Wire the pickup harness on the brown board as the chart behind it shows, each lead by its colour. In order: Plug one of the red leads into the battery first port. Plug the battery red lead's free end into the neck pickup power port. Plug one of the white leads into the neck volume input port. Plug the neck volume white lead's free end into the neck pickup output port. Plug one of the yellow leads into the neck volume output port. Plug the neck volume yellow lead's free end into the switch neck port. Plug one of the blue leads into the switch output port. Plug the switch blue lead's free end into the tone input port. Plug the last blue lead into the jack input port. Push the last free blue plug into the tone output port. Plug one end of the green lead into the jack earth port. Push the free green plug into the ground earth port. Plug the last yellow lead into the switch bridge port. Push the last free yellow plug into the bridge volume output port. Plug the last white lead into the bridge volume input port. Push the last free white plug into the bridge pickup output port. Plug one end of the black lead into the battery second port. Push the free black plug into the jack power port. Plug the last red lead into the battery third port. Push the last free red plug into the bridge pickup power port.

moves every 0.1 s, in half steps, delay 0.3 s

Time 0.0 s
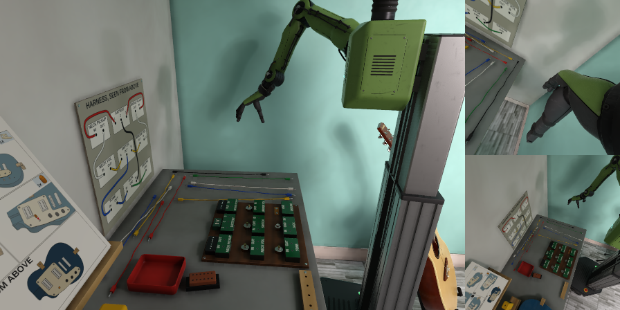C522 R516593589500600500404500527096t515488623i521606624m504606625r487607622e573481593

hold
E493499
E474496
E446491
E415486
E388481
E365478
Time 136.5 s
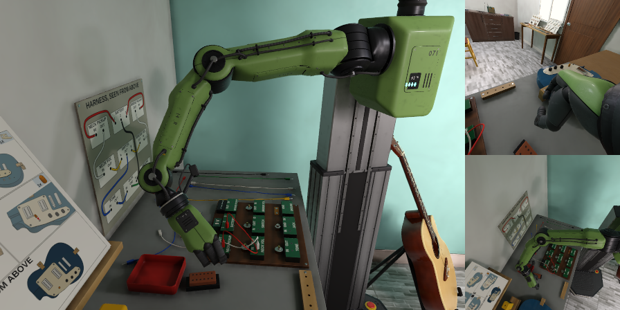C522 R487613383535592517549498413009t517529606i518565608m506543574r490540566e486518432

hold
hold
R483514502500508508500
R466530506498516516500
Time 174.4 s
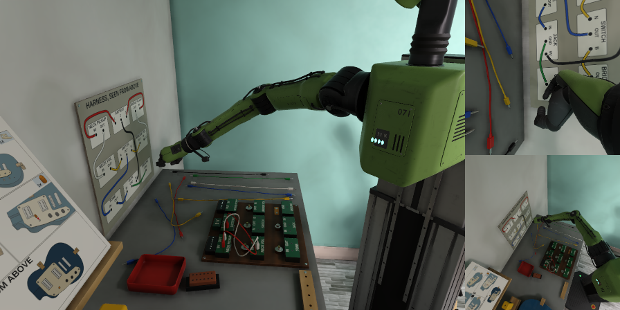C522 R426627537460570559414495448009t517529606i518564608m506543574r490540566e526553514

R499466494502526501500
R496468492504526505500
R494476491505524506500
R496484492505518506500
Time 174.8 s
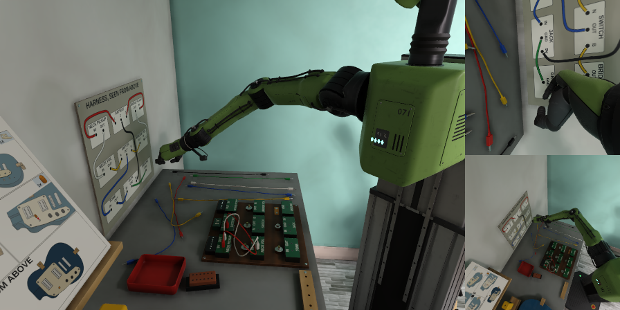C522 R426623537467569564410495458009t517529606i518564608m506543574r490540566e524548514

R498492493504508505500
hold
hold
hold
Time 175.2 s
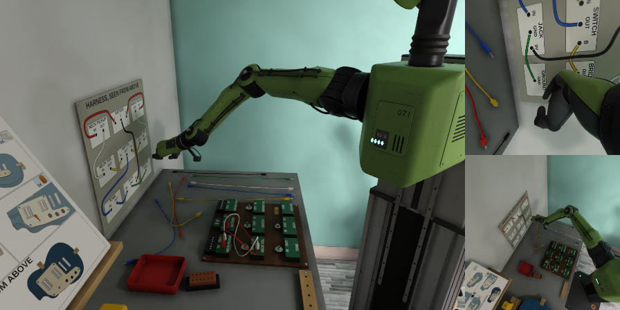C522 R425618535473566570405491472009t517529606i518564608m506543574r490540566e515537509

hold
hold
R501504498e495500496
R500516500e495512496
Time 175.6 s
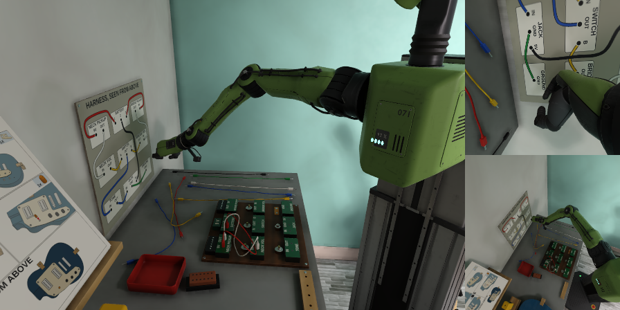C522 R425618536473565571404491472009t517529606i518564608m506543574r490540566e515537509

R500534500e495530496
R500548500e487534490
R500554500e479532481
R500554500e479534481
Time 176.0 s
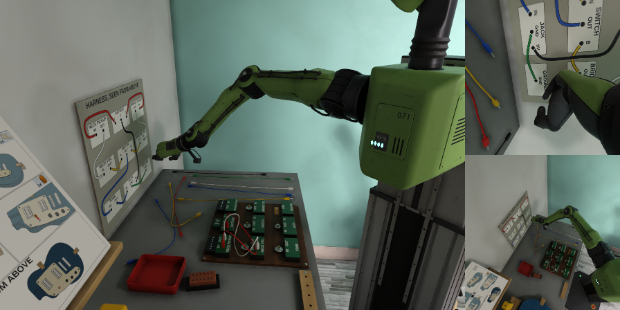C522 R426620535473565571404491472009t517529606i518564608m506543574r490540566e514538508

R500546500e494540495
R500534500e523556520
R502518501e523540520
hold
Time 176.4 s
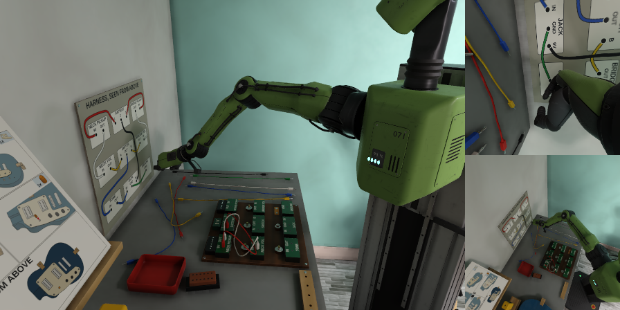C522 R426632535475566571404493473009t517529606i518564608m506543574r490540566e511546506

hold
hold
hold
R506498525500502503500t500498500i500502500
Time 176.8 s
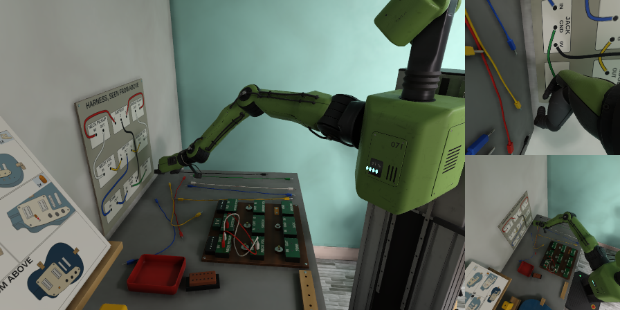C522 R425635536473565571404491472009t517529606i518564608m506543574r490540566e514553508

R507502543504504505500
R507522530502500504500
R502542507
R495548486497496500500
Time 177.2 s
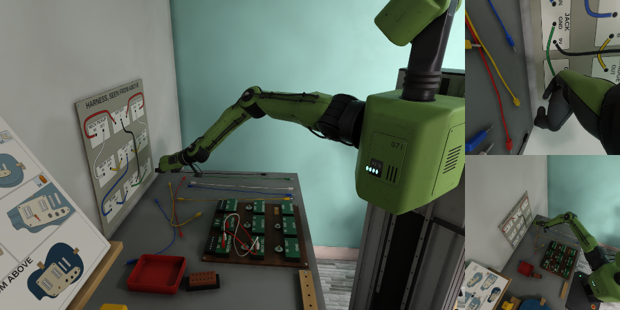C522 R426635539473565571404490473011t517528606i518565608m506543574r490540566e517555510

R489546474
R490538477498496499500
R493532490
R497524500498500499500
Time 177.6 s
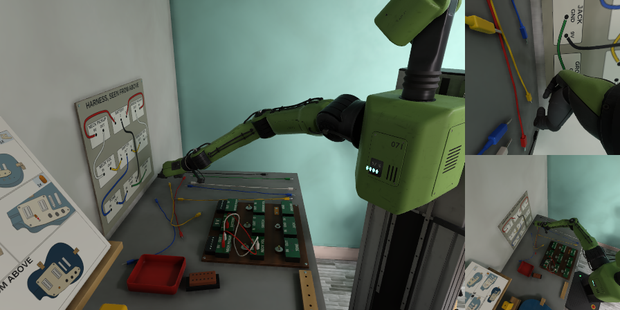C522 R427644540472565570405489472012t517528606i518566608m506543574r490540566e527576513

R499518502
R500510500
R499508502
hold
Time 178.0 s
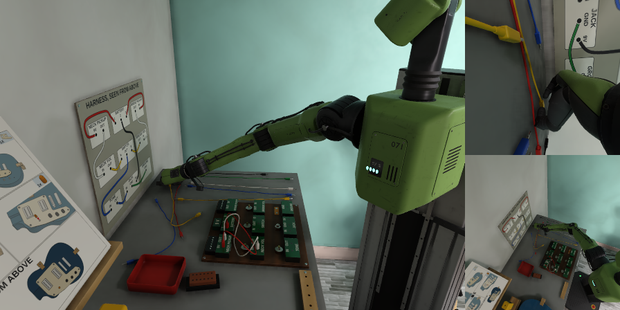C522 R426650537472566570405490471012t516528606i518566608m506543574r490540566e528587509

Rt505498502
hold
Rt506498502
R498504503t506499502i500499500
R496502505t504504501i500495500
hold
Ri500495500
Rt503503500i501495500
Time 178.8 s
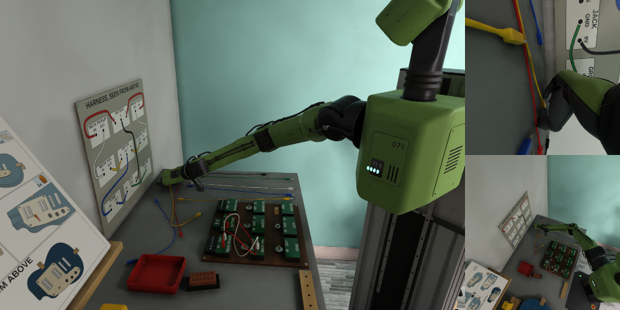C522 R426651537472566570405490471011t514529606i518566608m506543574r490540566e528588508

Ri501495500
R498504503t503503501i501495500
Rt502503501i501495500
Rt502504500i501494499
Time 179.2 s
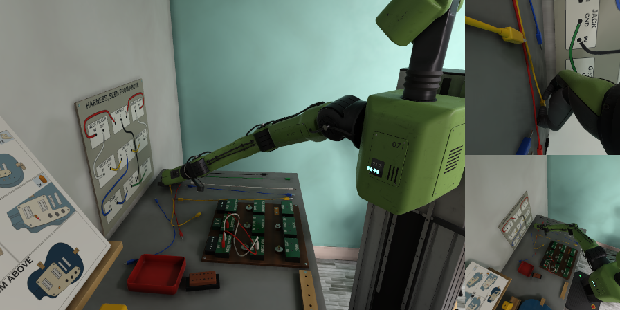C522 R426651537472566570405490471005t515532606i518560608m506543574r490540566e528588508

Ri500494499
Rt501499500i500499499
R501506506t501501499i500497498
Rt502503498i501495497m500500497r500500497
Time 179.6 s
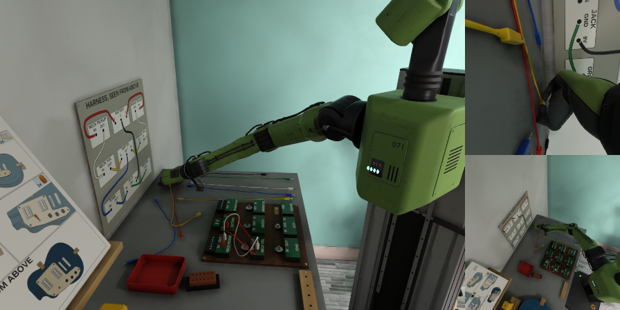C522 R426650537471566569405489471000t516535607i519556609m506543574r490540566e528588508

Rt502504498
Ri501494498m500500497r500500497
Rm500500497r500500497
Rm500500497
